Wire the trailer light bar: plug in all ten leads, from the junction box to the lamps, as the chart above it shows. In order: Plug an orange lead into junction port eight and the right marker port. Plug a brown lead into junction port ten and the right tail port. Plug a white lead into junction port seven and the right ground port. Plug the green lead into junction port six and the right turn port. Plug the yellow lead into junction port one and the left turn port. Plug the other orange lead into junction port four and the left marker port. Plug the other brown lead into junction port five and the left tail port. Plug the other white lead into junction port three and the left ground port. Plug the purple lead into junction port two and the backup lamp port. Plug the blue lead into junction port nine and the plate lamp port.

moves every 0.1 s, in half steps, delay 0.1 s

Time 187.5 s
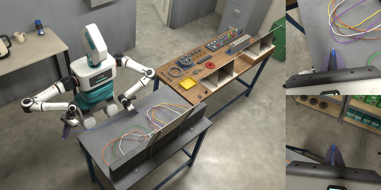C548 R378900492471586459419500559010e322840518 L511936584545587521542500409019e536840605

hold
hold
hold
hold
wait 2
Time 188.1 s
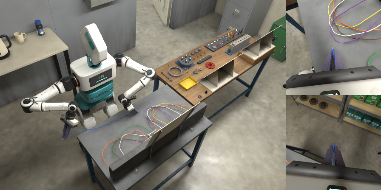C548 R378900492471586459419500559010e322840518 L511936584545587521542500409010e536840605

hold
R525506497501496498500 L503484490500504500500
R553510493501490498500 L505468481497510500500
R577514492500484497500e561472451 L509460472496516502500
R593518491501480496500e571474449 L511456463497520500500
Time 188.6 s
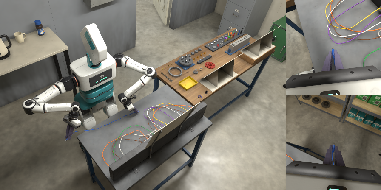C548 R388903490474587458415501553010e331837511 L512930581546588516535499406010e537836606

R602518493499476494500e578482452 L510456457496524499500
R606518494501472493500 L510460452494526501500
R609516494501470493500 L511466447493528502500
R609516497501470493500 L513472444493530502500
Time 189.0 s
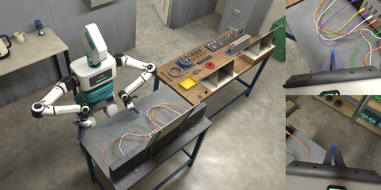C548 R411906489486588454407504535010e349834501 L514922570547588503516495401010e537829608

R609514497501468493500 L511476440492534501500
R608514495501466493500 L511480437492534501500
R604512497499464492500e554496489 L508484438492534501500
R601510500499464492500 L508490438492536501500
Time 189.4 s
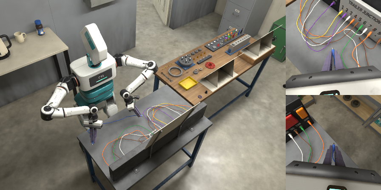C548 R435910489502588453401508511010e365833497 L517917557545588487491490401010e538826611

R598508501501464493500 L508492438492536501500
R596510501501464493500 L507496439493534502500
R594510500502464491500 L508498438492534504500
R594510500502466491500 L506500437490536503500e506500512
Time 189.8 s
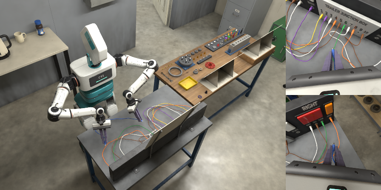C548 R457912489519588456402513484010e375835496 L518916543537588471465484408010e539826614

R597510500499466492500 L508502435492536501500
R596512497499464492500 L507504432492534501500
R599516494501464493500 L510510429492534504500
R601520490501466493500 L514510424490534503500
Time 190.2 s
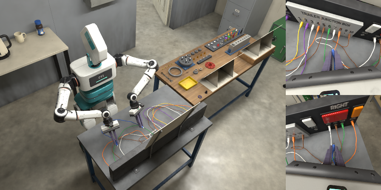C548 R478915489534587463410518459010e385838496 L520917527526586457442478422010e540828614

R601526488499470492500 L516516424492530501500
R596530481498474493500 L518522425494526501500
R583530476499480494500e556520513 L517526432494522501500
R567530473501486496500 L518526441496514502500
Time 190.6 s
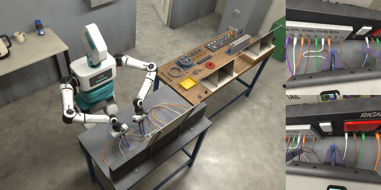C548 R499922486544585471421521443010e398843499 L524922511516584448427475437010e538833610

R548528474500492497500 L517526452497508500500
R531524476498496499500 L513524464
R515514484 L508514481
hold
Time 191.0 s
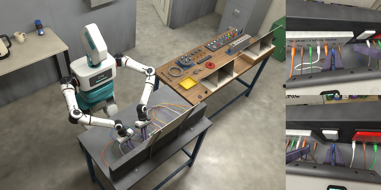C548 R507927481545585473424522439010e405847501 L527927503514584447425474440010e536838605

hold
hold
hold
hold
R502498497 L500502500
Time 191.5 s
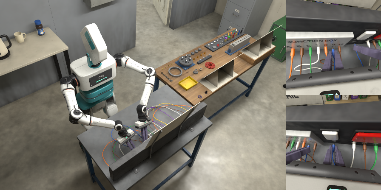C548 R507927481546585473423522439010e405847501 L527926503514584447425474439010e536838605

R505498494 L502502497
R509500492 L503502492
R510500490 L506500489
R510500487 L510500487
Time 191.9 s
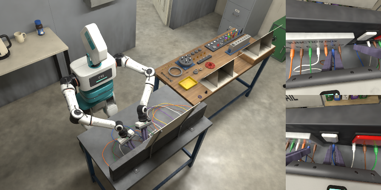C548 R509927479545585473423522439010e407847502 L528927502514584447425474439010e535839604

R510500487 L510500487
R511500486 L512500484
R512500484 L514500483
R514500483 L515500481
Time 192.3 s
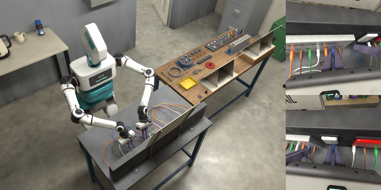C548 R510926478545585474423521440010e408848503 L529927501513584448425474439010e534840603

R515500481 L515498481
hold
hold
R503500492 L505500494
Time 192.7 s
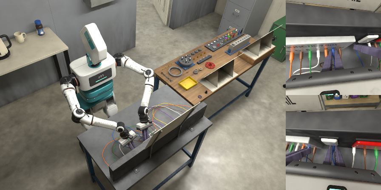C548 R510927478544586474423521439010e409848503 L530927500513585448425474439010e534840602

R497500500 L499500502496500499500
R496498502 L498500503
R496498502500500500514 L498500503500500500514
R497498500500500500508 L499500502501500498509
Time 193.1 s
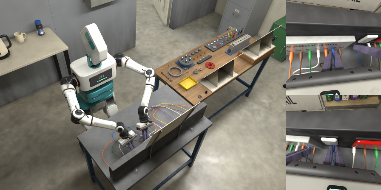C548 R510927478546585473424522439010e408847502 L530927500513584447425473440010e535839603

R500498497 L500500500
hold
hold
hold
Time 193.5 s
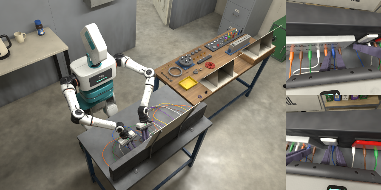C548 R510926477546585473424522439018e408848502 L529927500514584447425474439019e534839603

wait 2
R487480507 L500480516e507478511
R472458516502502501504 L500458536502498501504
R454444520500506503500 L503444558504496501500
R442444523501508506510 L510446574507492501509
